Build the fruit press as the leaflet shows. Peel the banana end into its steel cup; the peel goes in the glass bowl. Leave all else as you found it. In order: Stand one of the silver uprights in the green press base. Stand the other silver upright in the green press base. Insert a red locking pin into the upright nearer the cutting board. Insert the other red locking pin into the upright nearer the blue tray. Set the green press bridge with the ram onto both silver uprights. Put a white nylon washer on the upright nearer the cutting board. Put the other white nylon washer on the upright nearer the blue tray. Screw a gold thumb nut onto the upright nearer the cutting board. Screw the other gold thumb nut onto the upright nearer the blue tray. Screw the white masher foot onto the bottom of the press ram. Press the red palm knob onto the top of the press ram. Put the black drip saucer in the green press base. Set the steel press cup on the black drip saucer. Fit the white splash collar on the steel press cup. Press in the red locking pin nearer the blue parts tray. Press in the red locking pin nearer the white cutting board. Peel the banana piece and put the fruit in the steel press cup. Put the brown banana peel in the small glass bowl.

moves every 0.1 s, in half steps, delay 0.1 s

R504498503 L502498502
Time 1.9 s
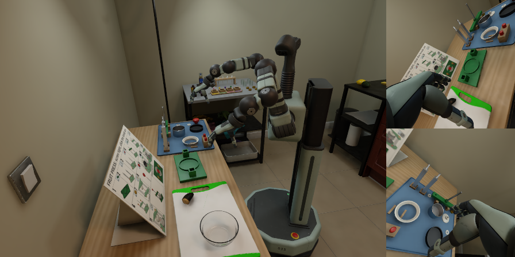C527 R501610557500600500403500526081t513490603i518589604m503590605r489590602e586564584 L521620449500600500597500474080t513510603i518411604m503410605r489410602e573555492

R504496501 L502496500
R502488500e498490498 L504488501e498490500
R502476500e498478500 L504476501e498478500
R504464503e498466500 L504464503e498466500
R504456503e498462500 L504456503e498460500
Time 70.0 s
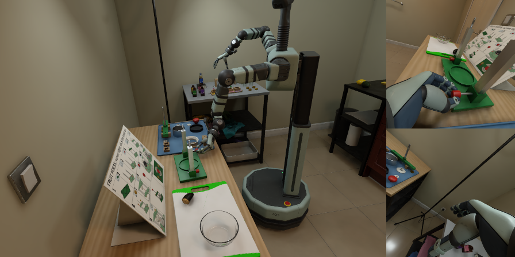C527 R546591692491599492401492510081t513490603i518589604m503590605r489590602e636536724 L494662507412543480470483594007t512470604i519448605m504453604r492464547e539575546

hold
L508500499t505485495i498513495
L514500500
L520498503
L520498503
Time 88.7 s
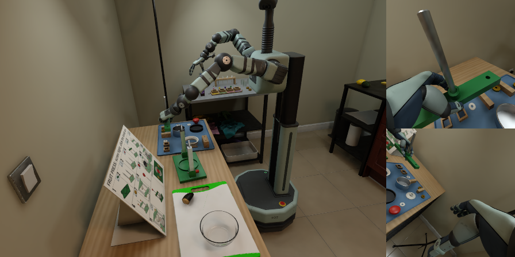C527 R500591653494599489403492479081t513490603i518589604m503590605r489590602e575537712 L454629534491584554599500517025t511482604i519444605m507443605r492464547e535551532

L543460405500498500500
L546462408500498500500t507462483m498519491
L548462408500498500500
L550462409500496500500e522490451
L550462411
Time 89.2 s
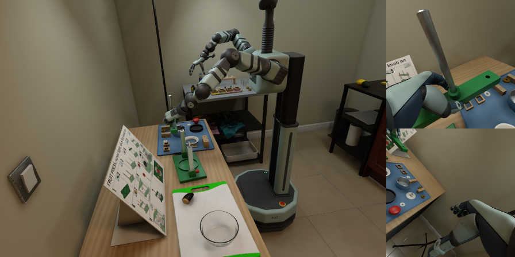C527 R500591653494599489403492479081t513490603i518589604m503590605r489590602e575537712 L466620509489584554598500519025t513482604i519444605m508443605r492464547e542545519

L552464413500498500500
L554464413500498500500
L558466414500498500500
L559466418500498500500
L550484435500498500500
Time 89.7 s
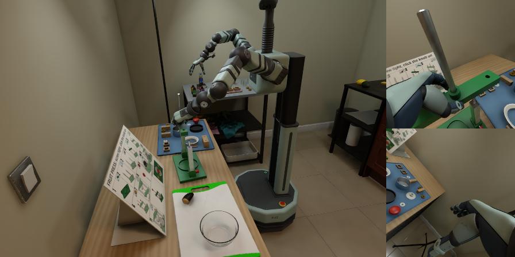C527 R500591653494599489403492479081t513490603i518589604m503590605r489590602e575537712 L480612487488584553598500521025t513482604i519444605m508443605r492464547e551543505

L534510461
L517522482
L505512495
L502500500
hold
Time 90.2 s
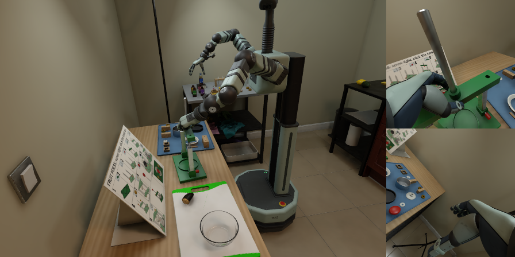C527 R500591653494599489403492479081t513490603i518589604m503590605r489590602e575537712 L484615481488584553598500522025t513482604i519444605m508443605r492464547e553545501

hold
hold
hold
L503494507
hold
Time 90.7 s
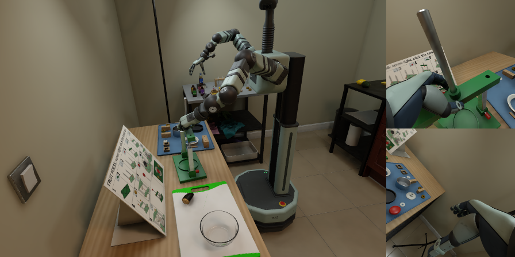C527 R500591653494599489403492479081t513490603i518589604m503590605r489590602e575537712 L484615481488584553598500522025t513482604i519444605m508443605r492464547e553545501

hold
hold
hold
L498496500500498498500
L490496498499494496500t507461482
L486498498497494495500
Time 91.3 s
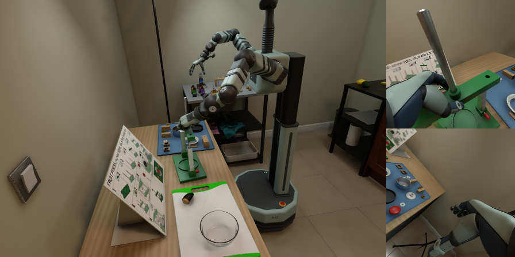C527 R500591653494599489403492479081t513490603i518589604m503590605r489590602e575537712 L483615481488584553597499523025t513482604i519444605m508443605r492464547e553545501

L488498500496496497500
L494496501498496498500
hold
L504494501
hold
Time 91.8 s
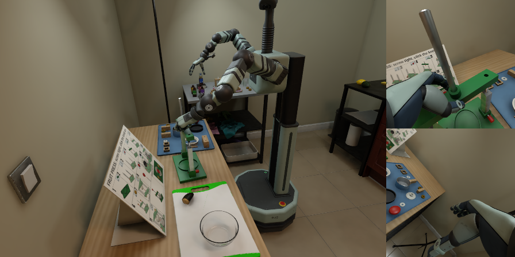C527 R500591653494599489403492479081t513490603i518589604m503590605r489590602e575537712 L481615480489585552596497526025t515482604i519443605m508444605r492464547e552545502

L504496501500502502500
L504498503499506504500
L506500501499510506500t503462483i499518494m497519491
L506498501499508506500
hold
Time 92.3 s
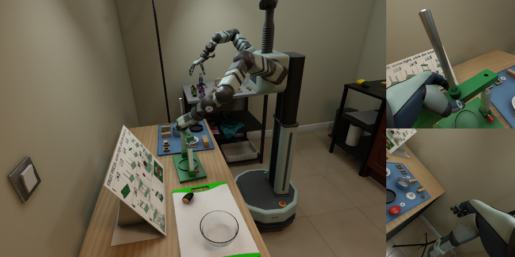C527 R500591653494599489403492479081t513490603i518589604m503590605r489590602e575537712 L481616480488585552598500521025t515482605i521444605m508444605r492464547e552547500

hold
hold
L502496502501496496500
L500498502499492494500
hold
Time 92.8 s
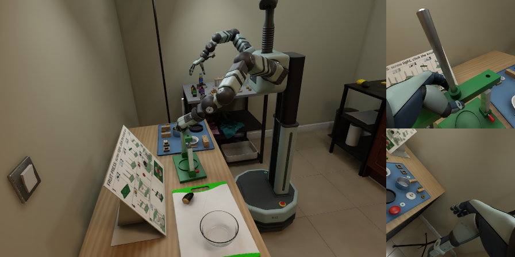C527 R500591653494599489403492479081t513490603i518589604m503590605r489590602e575537712 L481616480489585551597499524025t514482604i522444605m508444605r492464547e552547501

hold
hold
hold
L504498501
L504502503
L502504502t505461482i496517494
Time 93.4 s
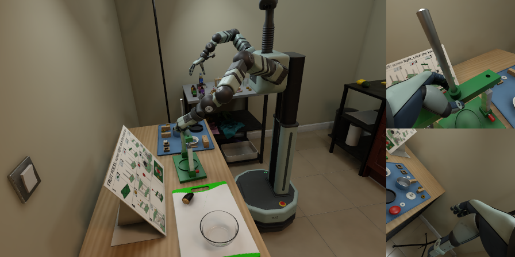C527 R500591653494599489403492479081t513490603i518589604m503590605r489590602e575537712 L481617480489585551597498525025t514482604i522444605m508444605r492464547e552547502

L502502502
L504502501
L504502503
L504504503
L504502503
